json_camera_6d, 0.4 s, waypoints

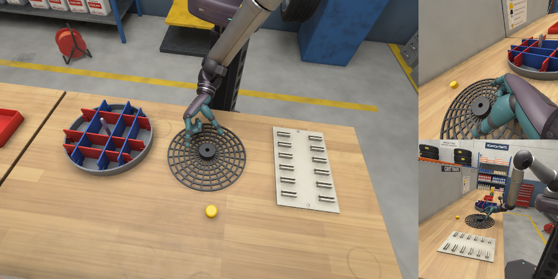R -17 -6 705, 32 94 11, -89 34 -30, 71, tips 15 -12 123, 15 105 124, 6 43 75, -10 40 66, -22 39 59. Base. Camera 630, 5 -58 -82
{"arm": {"position": [-0.017, -0.006, 0.705], "rotation": [0.316, 0.007, -0.949, -0.894, 0.336, -0.295], "gripper": 0.071, "thumb": [0.015, -0.012, 0.123], "index": [0.015, 0.105, 0.124], "middle": [0.006, 0.043, 0.075], "ring": [-0.010, 0.040, 0.066], "little": [-0.022, 0.039, 0.059]}, "base": [0.000, 0.000, 0.000]}

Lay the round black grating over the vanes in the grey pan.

{"arm": {"position": [-0.012, 0.015, 0.711], "rotation": [0.316, 0.007, -0.949, -0.894, 0.336, -0.295], "gripper": 0.047, "thumb": [0.016, 0.003, 0.124], "index": [0.015, 0.089, 0.125], "middle": [0.006, 0.043, 0.074], "ring": [-0.010, 0.040, 0.066], "little": [-0.022, 0.039, 0.059]}, "base": [0.000, 0.000, 0.000]}
